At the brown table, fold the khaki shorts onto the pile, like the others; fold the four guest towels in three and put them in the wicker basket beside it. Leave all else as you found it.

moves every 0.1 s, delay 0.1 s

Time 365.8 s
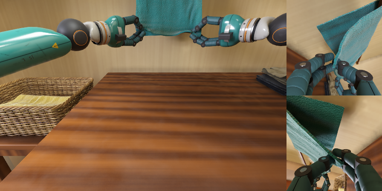C524 R548497380439501579526595519000t500493646i512504647m488507648e621487270 L498497380568494573523407471000t500504646i512492647m488495647e411514283 E500524

R499495490491501503500 L500495490494500497500
R500495493491502503500 L500495493493500497500
R500494495490502503500 L500493495493500498500
R499492496490502503500 L500493496493500498500
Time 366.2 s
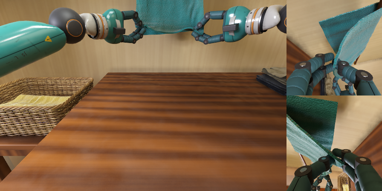C524 R548495376441509580521598505000t500493646i512504647m488507648e623489266 L498495376568499573519404480000t500504646i512492647m488495647e412518280 E500524

R500489496489502502500 L500490496492500498500
R500489496488503502500 L501489496491500498500
R500486497488503502500e502484503 L501487497490500497500
R500487498488502502500 L500488497490500497500
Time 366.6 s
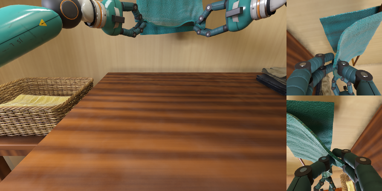C524 R548491374443521580518598488000t500494646i512504647m488507649e624485266 L498491375568506573516402493000t500504646i512492647m488495646e413518281 E500524

R500485498488502502500t500528483 L500487497490500498500
R500486498488503502500 L500487498490500499500
R500487498489503502500 L500487498491500498500t500474484
R500488498490502501500 L500488498492499498500
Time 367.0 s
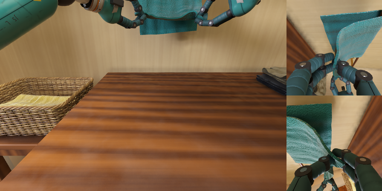C524 R547485373445533577514594470000t500494646i512504647m488507649e624478268 L498485373568515572513401507000t500504646i512492647m488495646e414514284 E500524

R500489499490502501500 L500490498492499499500
R500490500491502501500 L500490498493500499500
R500492499493501501500 L500492499494500499500
R500494499495501501500 L500494500496500499500
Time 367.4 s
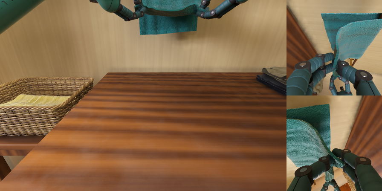C524 R547481372446542573512589457000t500494646i512504647m488507649e623473271 L498481372568521570511402518000t500504646i512492647m488495646e415511287 E500524

R500496499 L500497500498500500500
hold
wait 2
R500499500 L500499500
R500495500 L500495500500500499500
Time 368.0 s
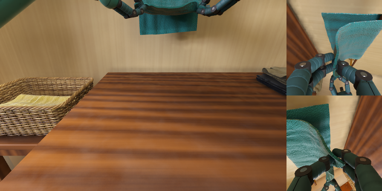C524 R547480372446544572511588454000t500494646i512504647m488507649e622472271 L498480372568523570511403521000t500504646i512492647m488495646e415509288 E500524

R500490500500500501500 L500489500
R500486500500500503500 L501485499500499498500
R500483500500500503500 L500483499500499498500
R501480500501500503500 L500481499500499498500
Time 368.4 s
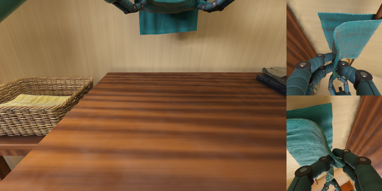C524 R547476372446543572509588454000t500494646i512504647m488507649e622471272 L498476372568522570509403521000t500504646i512492647m488495646e416507289 E500524

R501478500501500504500 L500478499500499497500
R501478499500500504500 L501477499500500497500
R500476499500500504500 L500476499501500497500
R500475499501500504500 L500474499501499497500
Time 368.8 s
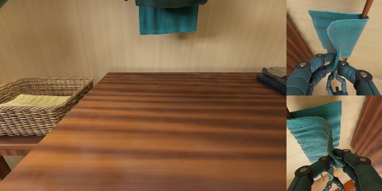C524 R548467372443540572505589455000t500494646i512504647m488507649e622469272 L498467372568519571505402521000t500504646i512492647m488495646e417504292 E500524

R500475499502500503500 L500474499501499498500
R500474499502499503500 L500474499501500498500
R500474500502499503500 L500475499502500498500
R500475500502499502500 L500475500502499499500
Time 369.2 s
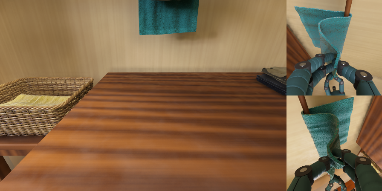C524 R548456371441535573501590457000t500494646i512504647m488507649e621466273 L498455372568516572502402520000t500504646i512492647m488495646e419499295 E500524

R500476499503499501500 L500475500502499499500
R500476499503499501500 L500475499503500500500
R500475499504499501500 L500475498503500500500
R500475499505499500500e499490500 L499475499503500500500
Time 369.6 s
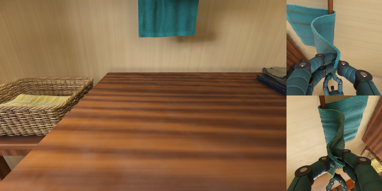C524 R548446371439532573500592460000t500494646i512504647m488507649e620463274 L499446372568513573500401517000t500504646i512492647m488495646e420493297 E500524

R500475500505499500500 L499475499504499500500
R500474500504499501500 L500474499504499500500
R500474499504499501500 L500475499503499500500
R500473499505499500500 L500473499503499500500
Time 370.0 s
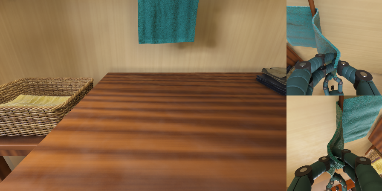C524 R547435371438527574500594466000t500494646i512504647m488507649e619460275 L498435371567509574500401511000t500504646i512492647m488495646e421486299 E500524

R500474499505499500500 L500473499504499500500
R500474499505499501500 L500473499504499500500
R500474499505499501500 L500474498503499500500
R500474499505499500500 L500474498503499500500
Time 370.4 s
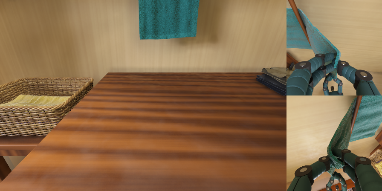C524 R547422370436520574500596473000t500494646i512504647m488507649e617456277 L498422371566505575500400506000t500504646i512492647m488495646e423479301 E500524

R500474498505499500500 L500475498503499500500
R500476499505500500500 L500475498503500500500
R500476499505500500500 L500476499503500500500
R500476499504500500500 L500476499
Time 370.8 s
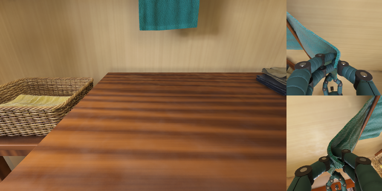C524 R547411370436515575500598481000t500494646i512504647m488507649e614453279 L498411370565501576500400501000t500504646i512492647m488495646e425471303 E500524

R500477498504500500500 L500477498501500499500
R500477498504500500500 L500476497502500500500
R499476498504500500500 L500476498
R499475498504500500500 L499475498502499500500
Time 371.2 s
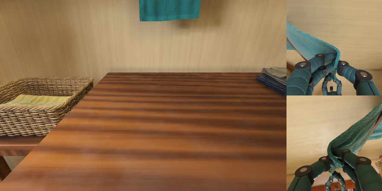C524 R547401369435511576501599487000t500494646i512504647m488507649e612449280 L498401369565499576500400499000t500504646i512492647m488495646e426464303 E500524

R499475497504501500500 L499474497
R500474497505501501500 L499474497501500500500
R500474497505500501500 L499474496501500500500
R499474497504500500500 L499474496502500500500
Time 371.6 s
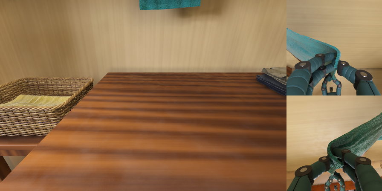C524 R547390368436506577500600493000t500494646i512504647m488507649e608444282 L498389368565498576500400497000t500504646i512492647m488495646e429455303 E500524

R499475496504501500500 L499474497
R499476496504501500500 L499476496
R499477496504500500500 L499477495501500500500
R498478496504500500500 L499478496
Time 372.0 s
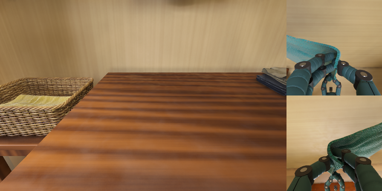C524 R547380366436502577500600498000t500494646i512504647m488507649e605439282 L498380367565497576500400495000t500504646i512492647m488495646e431446301 E500524

R498480496503501500500 L498480496501500499500
R499482495503501500500 L498482495
R499484495503500500500 L498484495501500500500
R499487495502500500500 L498486495
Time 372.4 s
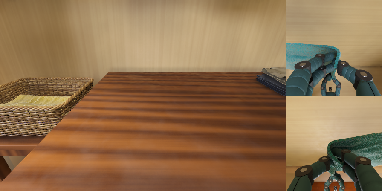C524 R546370364437498577501600504000t500494646i512504647m488507649e602434283 L497370365565495576500400494000t500504646i512492647m488495646e433439300 E500524

R498489494502500500500 L499489494
R498492494 L498493494
R498495494 L498496494501500500500
R498499492 L497499492
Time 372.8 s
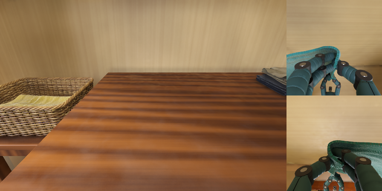C524 R545365362437496577501600506000t500494646i512504647m488507649e600432282 L496365362565495576500400494000t500504646i512492647m488495646e433435298 E500524

R497502490 L497502490500500500500
R496504488499500501500 L497504488499500500500
R495506486 L496506486498500500500e497506502
R495508485498500500500 L494508485498500500500e494508502
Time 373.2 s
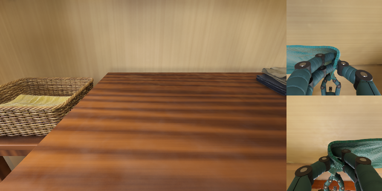C524 R544366358437496577500600506000t500494646i512504647m488507649e603433281 L495365358565495576500400493000t500504646i512492647m488495646e431436299 E500524

R494509485 L495510485498500500500
R494509485498500500500 L494509485498500500500
R493511487497500500500 L494511487497500500500
R494511490497500500500 L494511490497500500500
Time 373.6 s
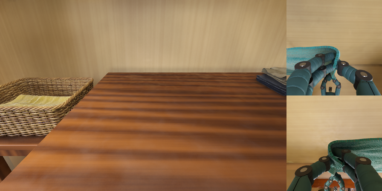C524 R541370351437498578500600503000t500494646i512504647m488507649e607435278 L492369352565497576500400496000t500504646i512492647m488495646e427440299 E500524

R494512493497499500500 L494512493497500500500
R494514495496499500500 L494514495496501500500
R494516496496500500500 L494516497496500500500
R493518497496500500500 L493518498496500500500
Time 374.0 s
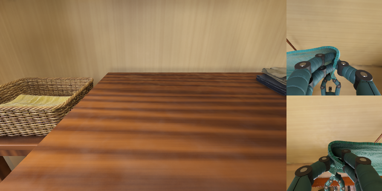C524 R539375348437501577500600498000t500494646i512504647m488507649e610436277 L490375348565501576500400501000t500504646i512492647m488495646e424443299 E500524

R493520497495500500500 L493520497495500500500
R493523498494500500500 L493523497494500501500
R493525498494501500500 L494526498493500501500
R493527498493501499500 L494527498493500500500
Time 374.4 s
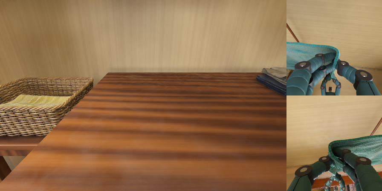C524 R536384347437507577500600491000t500494646i512504647m488507649e612439276 L487383347565506576500400508000t500504646i512492647m488495646e420448300 E500524

R493529497493500499500 L493528498493499500500
R492530497492500500500 L492529498493499500500e492518500
R493530498492500500500 L493530498492500500500e493518500
R493530499492500500500 L494531499492500500500e492517499
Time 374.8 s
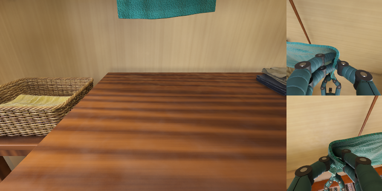C524 R533396345438515577500598481000t500494646i512504647m488507649e614442275 L484396346564514576500402519000t500503646i512492647m488495646e415455300 E500524

R493530498493501500500 L493530499492500500500e491517498
R493530498493501500500 L493530499492500501500e492517498
R494529498493500500500e504504497 L494529498492499501500
R495528499492500500500 L494528499493499500500
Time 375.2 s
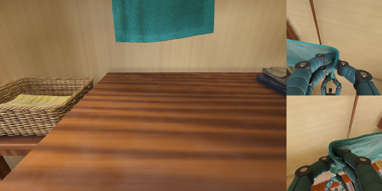C524 R530409345439523575500595470000t500494646i512504647m488507649e616445275 L481409345564523573500405530000t500503646i512492647m488495646e412463299 E500524

R495526499493500500500 L495527499493500500500
R494525499494501499500 L495525499493500500500
R495524499494501499500 L495523499494499501500
R496520499494500500500 L496520500495500501500
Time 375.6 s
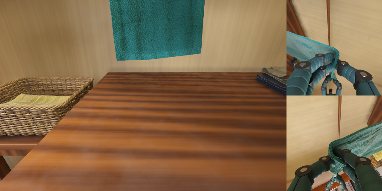C524 R527421344439531573500592461000t500494646i512504647m488507649e617447274 L478421345563531571500408540000t500503646i512492647m488495646e409470298 E500524

R496518499495500500500 L497518500495500500500
R497515499496500500500 L497515499496500500500
R498511500 L497512499497500500500
R499506500499500500500 L498506500
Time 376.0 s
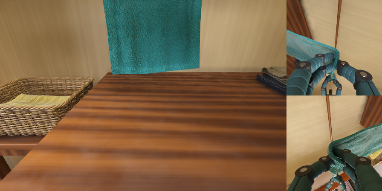C524 R526429344439537571500589454000t500495646i512504647m488507649e617449275 L477429344563536569500411546000t500503646i512492647m488495646e406474296 E500524

hold
hold
hold
hold
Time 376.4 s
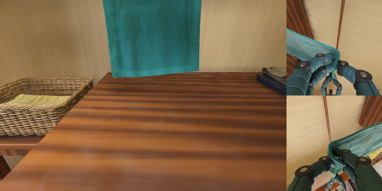C524 R525431344439537570500588453000t500495646i512504647m488507649e617450275 L476431344563537569500412547000t500503646i512492647m488495646e406475296 E500524

hold
hold
hold
Le487491494
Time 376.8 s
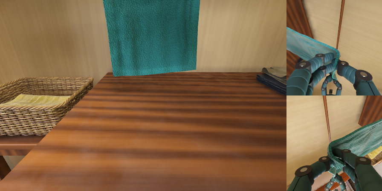C524 R525431344439537570500588453000t500495646i512504647m488507649e617450275 L476431344563537569500412547000t500503646i512492647m488495646e406475296 E500524

Le474481487
Le469477483
L500500499500500500500e472476482
R500500500 Le476475482
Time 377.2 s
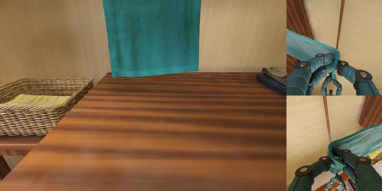C524 R525431344439537570500588453000t500495646i512504647m488507649e617450275 L476431345562537569500412547000t500503646i512492647m488495646e397469292 E500524

Le478474481
L500501500e480476481
Le482474480
Le486475482
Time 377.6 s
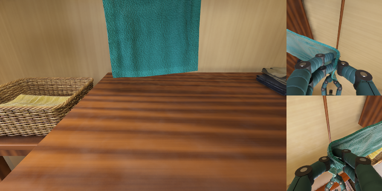C524 R525431344439537570500588453000t500495646i512504647m488507649e617450274 L476431344562537569500412547000t500503646i512492647m488495646e387458284 E500524

Le489477484
hold
hold
hold
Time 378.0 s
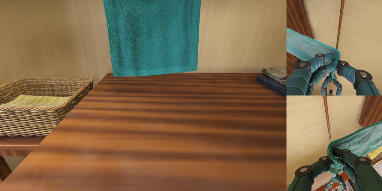C524 R525431344439537570500588453000t500494646i512504647m488507649e618450274 L476431344562537569500411547000t500503646i512492647m488495646e383450277 E500524

hold
hold
hold
hold
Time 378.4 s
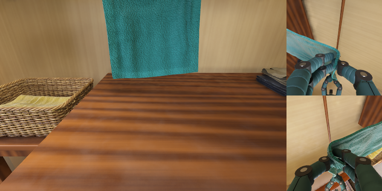C524 R525432344439537570500588453000t500494646i512504647m488507649e618450274 L476431344562537569500412547000t500503646i512492647m488495646e383450278 E500524

R500503500499500500500 L500502500
R500506500 L500505501499500500500
R500509500 L499507501
R500510500499501500500 L500508501499500500500
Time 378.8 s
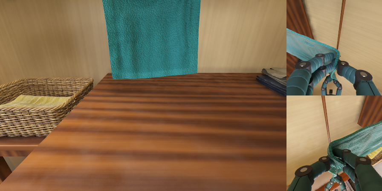C524 R525433344439538570500588452000t500494646i512504647m488507649e618450274 L476432344562537569500412547000t500503646i512492647m488495646e383450278 E500524

R500512501498501500500 L500508500498499500500
R500513501 L500509500
R500513500499500500500 L500510501498500500500
R500514500498500500500 L500511501
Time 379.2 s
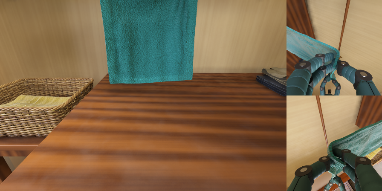C524 R525438344440539570499587451000t500495646i512504647m488507649e619452274 L476436345562539568500413549000t500503646i512492647m488495646e382452277 E500524

R500515501 L500511501498500501500
R500514501498500499500 L500512502
R500514501 L500511502498499500500
R500513501498501500500 L500511501e498501498
